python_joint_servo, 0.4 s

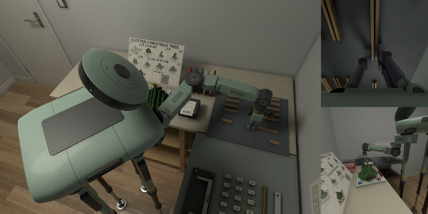R joints -24 101 96 82 78 86 -6, 790 -168 27, 0 0 -100, -77 -63 0, 16. Torso joints 605. Base. Camera 46 -536 1097, 26 58 -77, 86 -51 -9
arm.servo_j([-0.422, 1.764, 1.667, 1.425, 1.365, 1.508, -0.104])
arm.gripper.move(0.016)
torso.move(0.605)
base.move(0.000, 0.000, 0.000)

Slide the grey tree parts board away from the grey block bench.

arm.servo_j([-0.405, 1.748, 1.678, 1.245, 1.374, 1.529, 0.056])
arm.gripper.move(0.008)
base.move(0.000, 0.000, 0.001)
